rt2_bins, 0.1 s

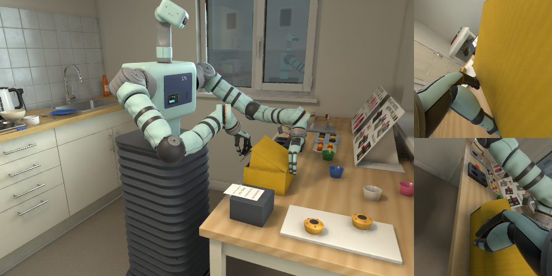R 347 72 107, 1 -1 -100, 47 88 0, 3, tips 13 32 104, 18 47 105, 4 47 106. L 554 108 75, 9 1 -100, -18 98 -1, 81, tips 12 11 103, 18 -87 105, 3 -90 105. Base. Camera 844 -944 515, -53 80 -29, 84 55 -2

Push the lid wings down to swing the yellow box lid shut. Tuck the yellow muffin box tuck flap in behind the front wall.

0 131 129 127 125 130 114 240 128 128 128 128 128 128 128 128 128 128 128 128 128 128 128 1 128 128 128 128 128 128 128 128 128 128 128 128
